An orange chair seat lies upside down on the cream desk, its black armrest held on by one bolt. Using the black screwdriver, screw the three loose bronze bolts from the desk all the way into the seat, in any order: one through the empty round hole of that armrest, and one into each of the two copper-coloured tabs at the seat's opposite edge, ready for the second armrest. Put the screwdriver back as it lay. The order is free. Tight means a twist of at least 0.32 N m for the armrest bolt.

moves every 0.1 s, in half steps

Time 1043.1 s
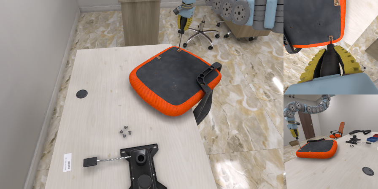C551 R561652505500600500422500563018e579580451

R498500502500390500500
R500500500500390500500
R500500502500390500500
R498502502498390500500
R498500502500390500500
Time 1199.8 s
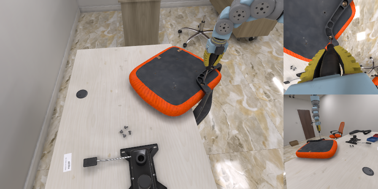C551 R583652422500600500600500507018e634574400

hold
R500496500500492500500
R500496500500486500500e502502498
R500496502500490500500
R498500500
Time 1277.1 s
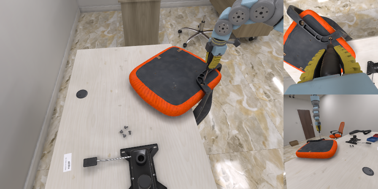C551 R583652421501600501519500402018e633580395

R502502502498484500500
R504502500500484502500
R500504500500484500500
R500502500500484500500
R500502500500484500500
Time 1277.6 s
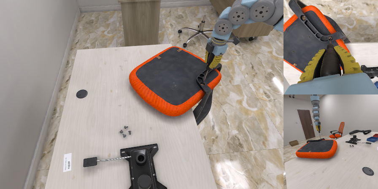C551 R584652422501600500534500406018e634580395

R500502500500484500500
R500504500500484500500
R504502500500486502500
R500502500500486500500
R500502500500484500500
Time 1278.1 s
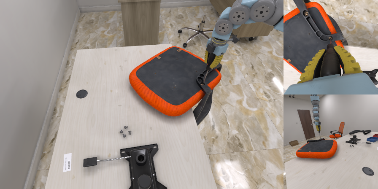C551 R584652422501600500548499412018e634580396

R500502498500484500500
R500502498500484500500
R500502498500484500500
R500504498500484500500
R500504500500484500500
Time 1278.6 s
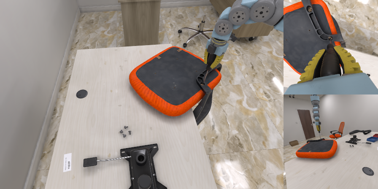C551 R584652421501600501561500421018e634580395

R500502500500484500500
R502502500500486502500
R500502502498486500500
R500502502498484500500
R502502500500484502500
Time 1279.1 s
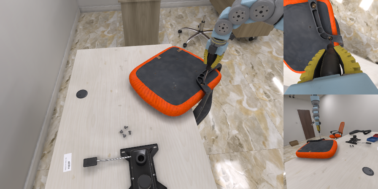C551 R584652422501600500571499430018e634580396

R502502500500484502500
R500502500500484500500
R500502500500484500500
R500502500500484500500
R500502500500484500500
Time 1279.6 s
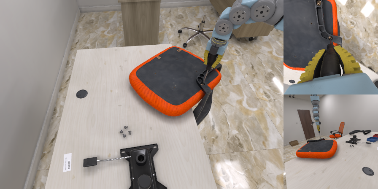C551 R584652422501600500582499443018e634580396

R500502500500486500500
R500502500500486500500
R500502500500484500500
R500502500500484500500
R500502500500484500500
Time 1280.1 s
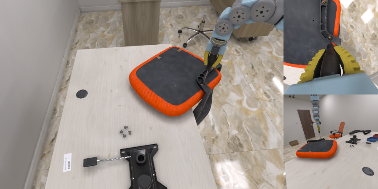C551 R584652422501600500590499456018e634579396

R500502500500484500500
R502502500500484502500
R502502500500486502500
R498502500500486500500
R500502500500484500500
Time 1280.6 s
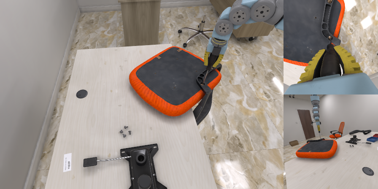C551 R584652421501600501595499470018e634579396

R500500500500488500500
R498502500500494500500
R498500500500498500500
hold
hold
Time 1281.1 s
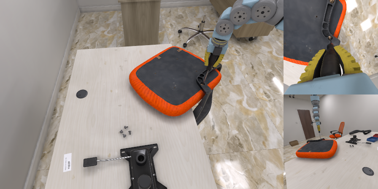C551 R584652421501600500597500474018e635580396

R498500500500500498500
R502496500500500500500
R502494500
R500494500
R500494500
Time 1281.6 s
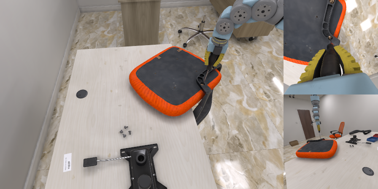C551 R584651421501600500596500474018e635580396

hold
hold
hold
R500500500500520500500
R502500500500554502500
R500500498500576500500
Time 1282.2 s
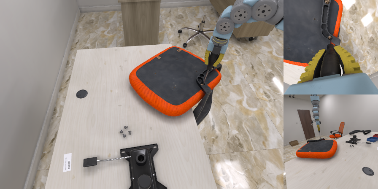C551 R584651421500600500593500462018e635581396

R502502498500584500500
R496496504500584500500
R500500498500584500500
R496496502500584500500
R502502498500584500500
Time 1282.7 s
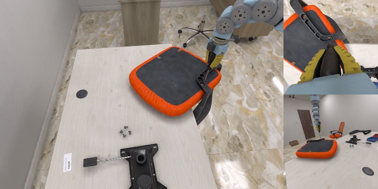C551 R584651421500600500537500407018e634581395

R498498502500584500500
R500500500500584500500
R498498502500584500500
R500500498500584500500
R500498502500584500500
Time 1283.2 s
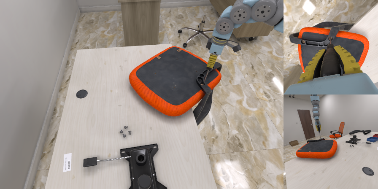C551 R584651421500600500450500413018e634581395

R500500500500584500500
R500500498500584500500
R500498500500584500500
R500500502500566500500
R500500498500530502500
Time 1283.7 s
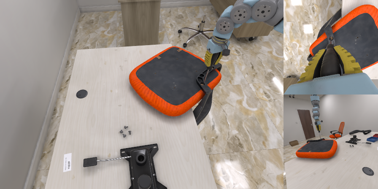C551 R584651421500600499404500471018e634581394

hold
R502500502
hold
hold
hold
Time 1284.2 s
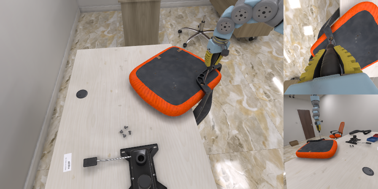C551 R584651421499600499403499474018e635582394

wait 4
R498500500500502500500
hold
R500498500
hold
hold
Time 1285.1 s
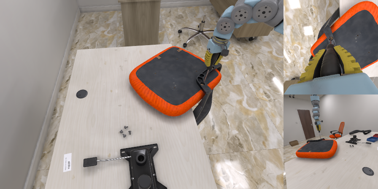C551 R584651421499600499403499475018e635582394

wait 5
R498500502
hold
hold
hold
hold
R500498500
hold
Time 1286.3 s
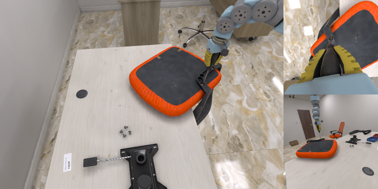C551 R584651421499600499403499475018e635582394

hold
R500500500
R500502500
R500504500
R500504500
R500504500
R500504500
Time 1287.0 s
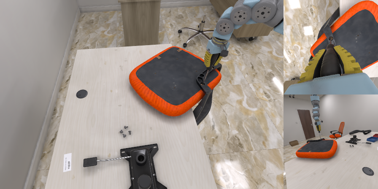C551 R584652421499600499403499475018e634582394

R500504500
hold
hold
hold
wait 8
R500498500500500500500
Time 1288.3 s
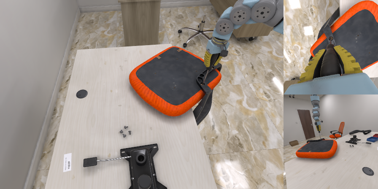C551 R584652422500600499403499475018e634582394

R500496500
R500494500
R500494500
R500496500
hold
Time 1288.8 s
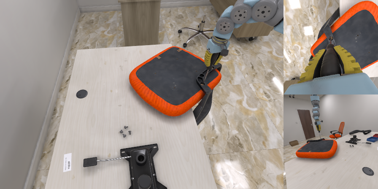C551 R584651421499600499403499475018e634582394

R500498500
hold
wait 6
R500500500
R500502500
R500504500
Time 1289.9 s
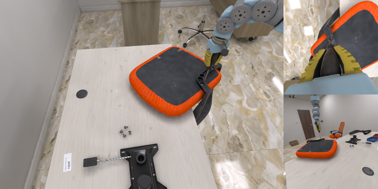C551 R584651421500600499403499475018e634582394

R500504500
R500504500
R500504500
R500504500
R500506500
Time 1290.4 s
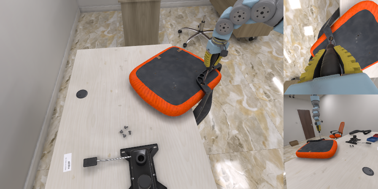C551 R584652422500600499403500475018e634582395

hold
hold
R502504500
hold
R502506500
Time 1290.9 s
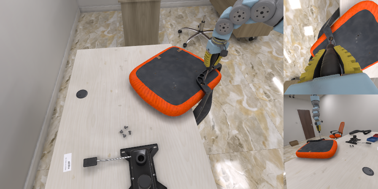C551 R584652422500600499403500475018e634581395

hold
hold
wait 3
R500498500500500500500
R500496500
R500494500
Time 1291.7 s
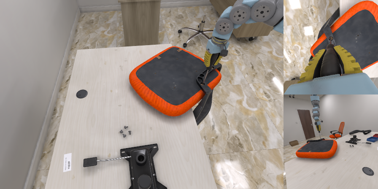C551 R584652422500600499403499475018e634581395

R502494500
hold
hold
hold
hold
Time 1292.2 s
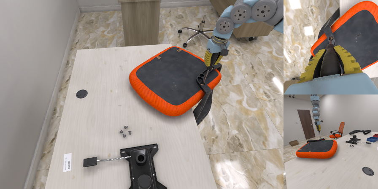C551 R584651422500600499403500475018e634581395

R498498498502484500500
R498498498502456500500
R500500500500438500500
R500500500500434500500
R500498498500448500500
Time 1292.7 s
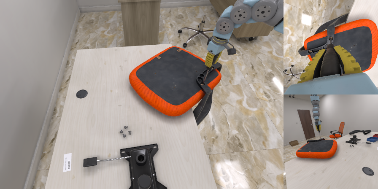C551 R584651421500600500422500438018e634581394

R500498500500476500500
hold
hold
R500500500
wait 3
R500500500
R500502500
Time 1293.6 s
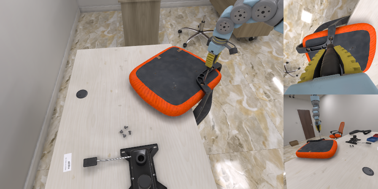C551 R584651421500600500429500430018e634582394

R500504500
R500504500
R500504500
R500504500
R500504500
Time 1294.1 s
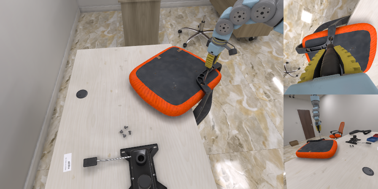C551 R584652421500600500429500430018e634582395

R500506500
hold
hold
R502504500
hold
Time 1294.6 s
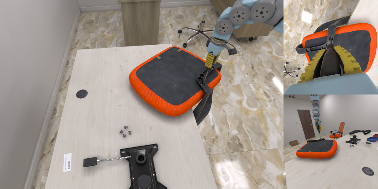C551 R584652421500600500429500430018e634581395

hold
R500506500
hold
hold
R502504498
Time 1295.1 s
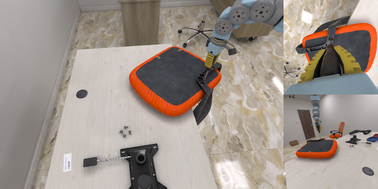C551 R584652422501600499429500430018e633581395

hold
hold
hold
hold
R502504500
R502502500
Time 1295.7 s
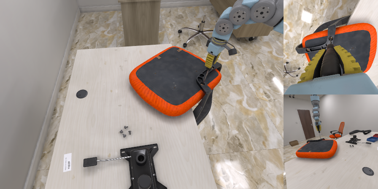C551 R584652421500600500429500430018e634581395

hold
R502500500
R500500498
hold
R498498498
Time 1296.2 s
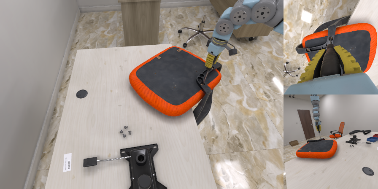C551 R584652421500600500429500430018e634582394

hold
hold
hold
hold
R498500500
R498502500
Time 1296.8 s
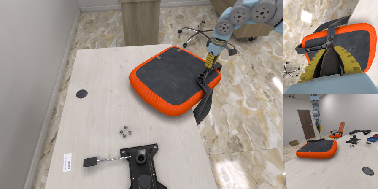C551 R584652421500600500429500430018e634582394

R500504500
R500506500
R500506500500504500500
R500506500500512500500
R502506500500516500500
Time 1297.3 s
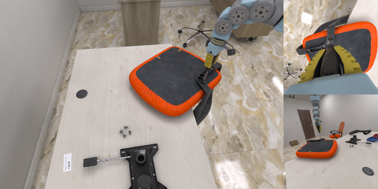C551 R583652421501600499425500434018e633580395

R504506500500518500500
R504506500500518500500
R504506500500518500500
R504506500500518500500
R504506496502520500500
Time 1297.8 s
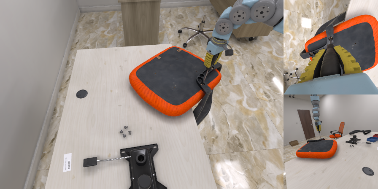C551 R584652422500600499415499448018e634581395

R500506496502520498500
R500506498500518498500
R502506498500518500500
R504506498500518500500
R504504498500514500500
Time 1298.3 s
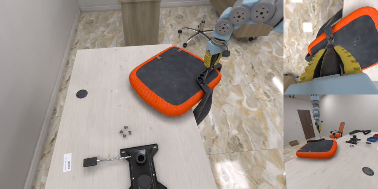C551 R584652421500600500407500463018e633581394

hold
hold
R500502498
R502500498
R502498500
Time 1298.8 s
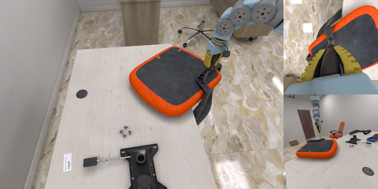C551 R584652421500600500406500465018e634582394

hold
hold
hold
hold
R500500502
hold
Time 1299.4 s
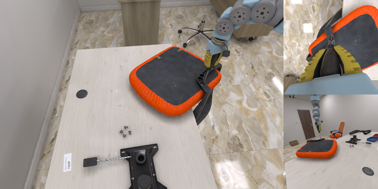C551 R584652421500600500406500465018e634582394

hold
R500502500
R498504500
R498506500
R498506500500496500500
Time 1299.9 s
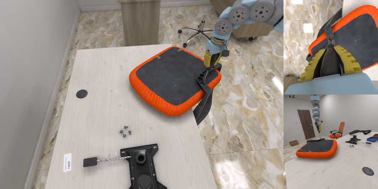C551 R584652422501600499407500464018e633581394

R504506498500488502500
R504506498500484502500
R504506498500482500500
R500504498500480498500
R504504498500482500500
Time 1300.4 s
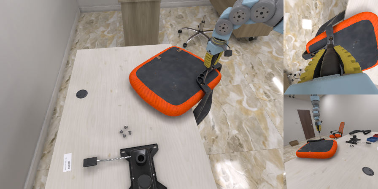C551 R584652421500600500413500450018e634581394

R504506498500482500500
R502506500500482500500
R500504500500482498500
R502504500500480500500
R502504498500480500500
